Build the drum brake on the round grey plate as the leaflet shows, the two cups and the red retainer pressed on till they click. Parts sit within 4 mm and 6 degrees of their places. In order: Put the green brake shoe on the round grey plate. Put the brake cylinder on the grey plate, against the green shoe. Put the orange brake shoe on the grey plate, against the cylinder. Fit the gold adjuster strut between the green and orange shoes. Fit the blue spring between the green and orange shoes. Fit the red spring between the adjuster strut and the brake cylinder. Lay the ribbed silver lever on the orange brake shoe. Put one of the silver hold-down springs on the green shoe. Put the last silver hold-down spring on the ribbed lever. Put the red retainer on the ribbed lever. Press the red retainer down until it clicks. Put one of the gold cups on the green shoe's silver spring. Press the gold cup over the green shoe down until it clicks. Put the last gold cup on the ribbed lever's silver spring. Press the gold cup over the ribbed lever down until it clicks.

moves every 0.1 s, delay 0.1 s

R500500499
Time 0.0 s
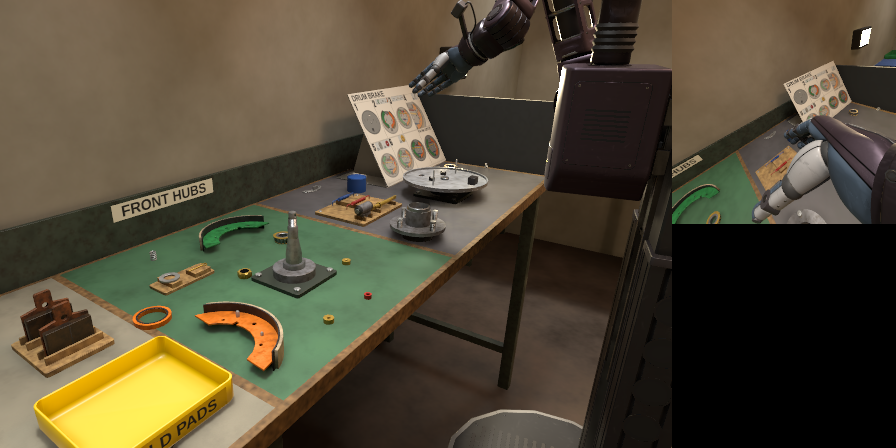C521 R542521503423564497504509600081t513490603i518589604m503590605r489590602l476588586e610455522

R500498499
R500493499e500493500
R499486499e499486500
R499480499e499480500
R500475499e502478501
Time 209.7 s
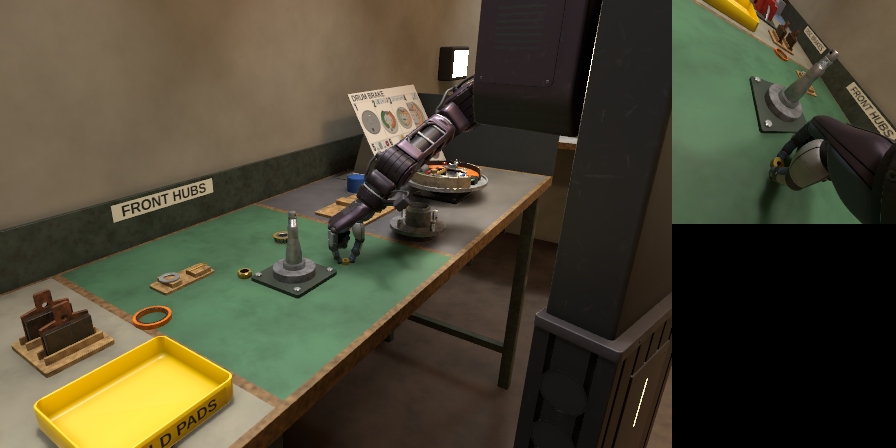C521 R504599462500600500401500485004t513528604i513551606m506537560r492534553l482533548e572533511

R499490499r500500498l500500498e497492504
R499493499e497493503
Rm500500497r499500498l500500498
hold
Rr500500498l500501498
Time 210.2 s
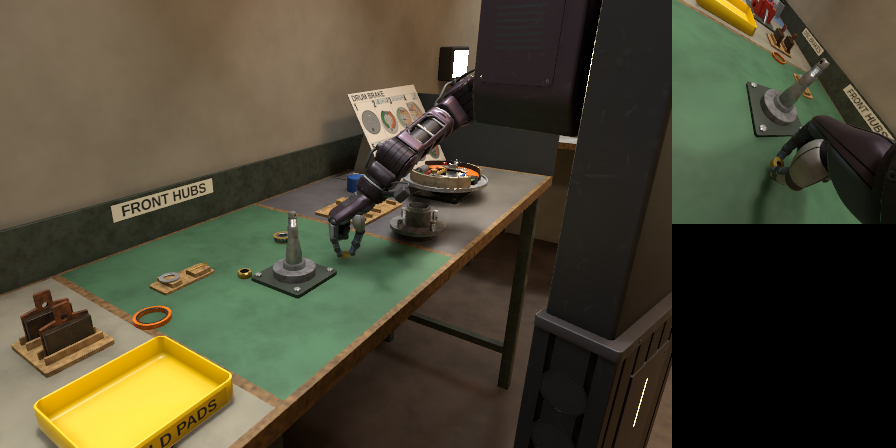C521 R504595462500600500401500485004t513528604i513552606m506537557r492534551l483533546e571530513

Rm500500498r500501498
R501498507500502500500
R503494519500505500500
R506491535500509500500
R509489549500511500500m500501499r500501499l500501499
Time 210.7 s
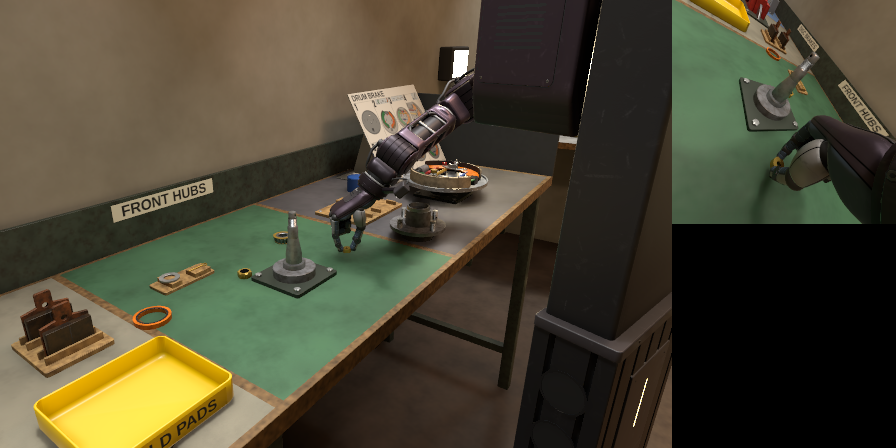C521 R506593469500600500400500491004t513528604i513552606m506537553r492534548l482534544e575528516

R512487558500511500500e531478522
R515487562501510500500e533474522
R518486563501511500500e536473520
R521487561500510500500
R524486561500510500500
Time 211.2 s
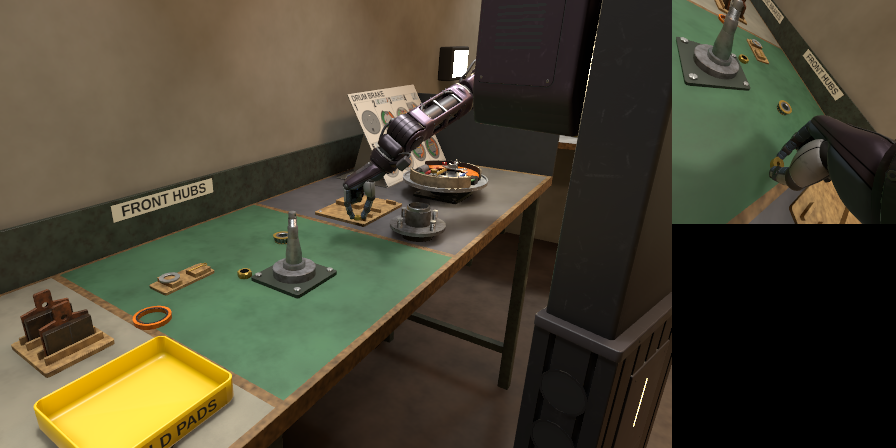C521 R513587497500600500400500509004t513528604i513552606m506538553r492535548l482534543e589518525

R526487560500510500500
R528487558500510500500
R530487558501509500500e531475505
R532487556501509499500e529474503
R534487555500509499500e527476501
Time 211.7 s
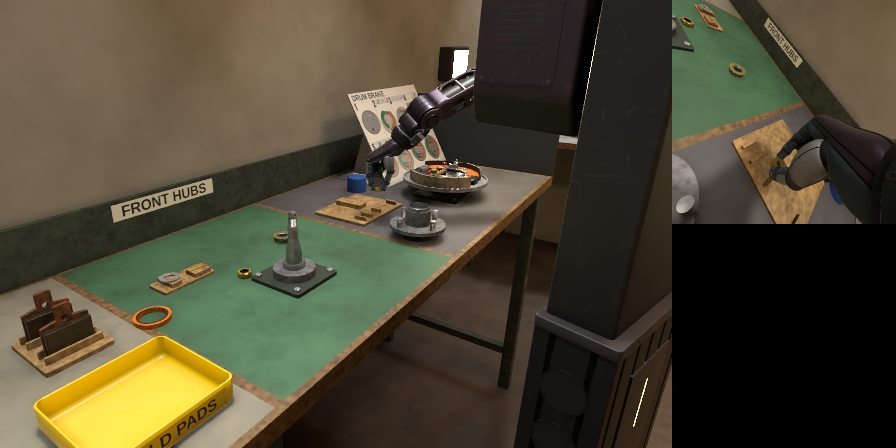C521 R529580531500600500404500527004t513528604i513552606m506538553r492535547l482534543e610504530

R536488554500509500500e526479499
R538488552501509500500t502510497r500501499l500501500e523481498
R541488550501509500500e524484496
R543489549500510500500e526492494
R545490547500510500500e523496494
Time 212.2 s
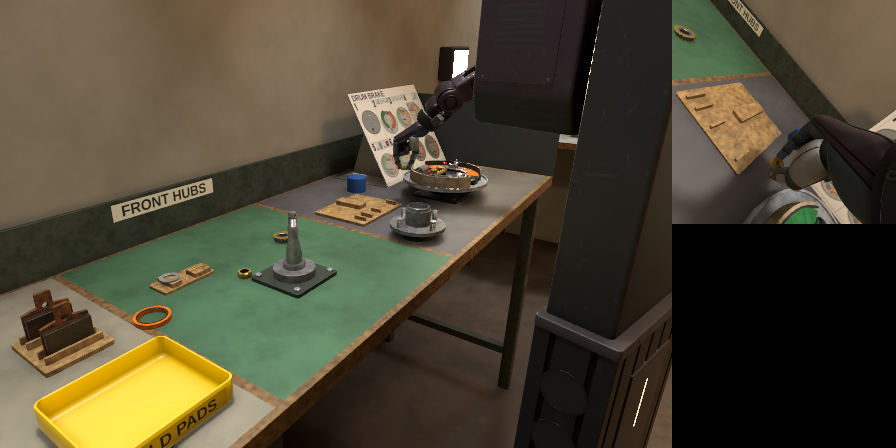C521 R549574558499600500409500542004t514528605i513552606m506538553r492536547l482535543e623495528

R547491546500509499500
R548491544501509499500
R550494542501509499500
R551497539500510500500
R549500534500510500500
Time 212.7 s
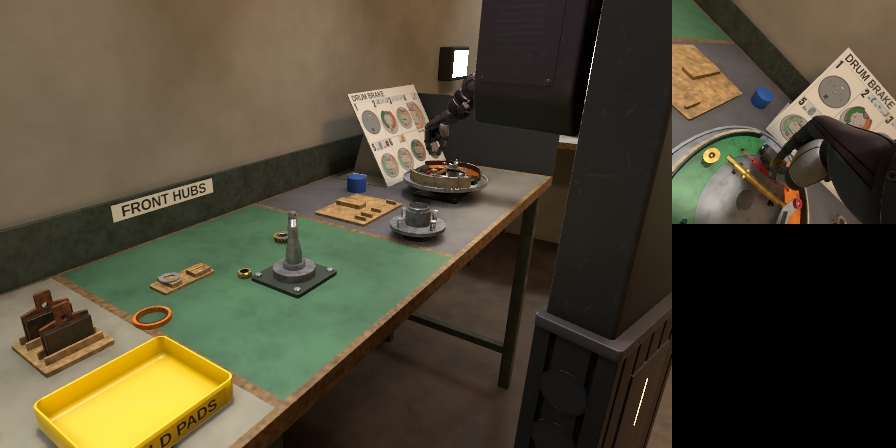C521 R572571580500600500417500555004t514528605i513552606m506538553r492536547l482535543e631496525

R540505526501508500500
R528510518501507500500
R515511509
R506507503500502499500
hold
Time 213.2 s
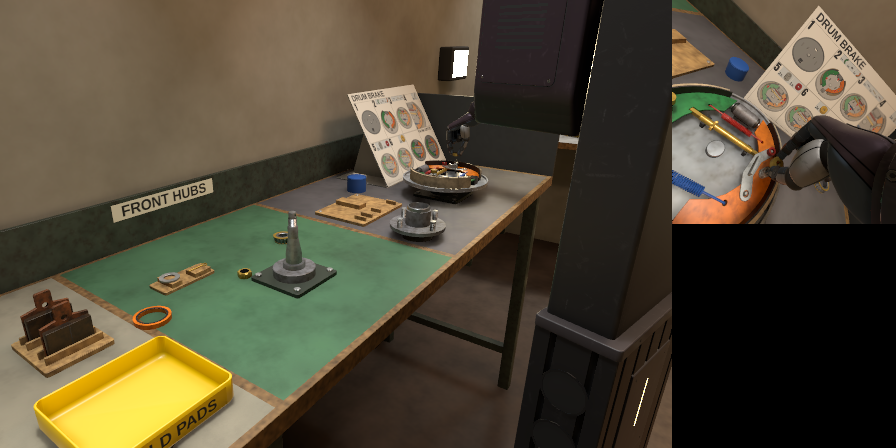C521 R588575590499600500424500565004t514528605i513552606m506538553r492536547l482535543e634501523

R500500499
hold
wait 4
R500502497501501500500
R500506497
R500508497
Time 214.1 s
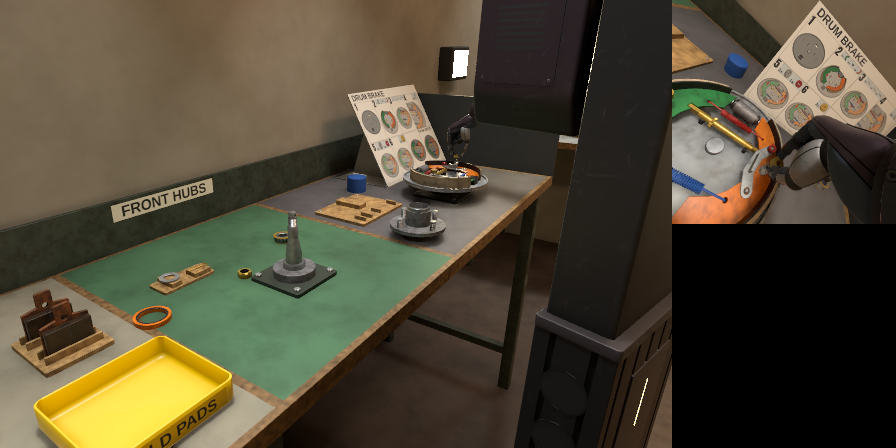C521 R588577590500600500425500566004t514528605i513552606m506538553r492536547l482535543e634502523

R500508498
R500506498
hold
hold
hold
Rt500505499i500495499
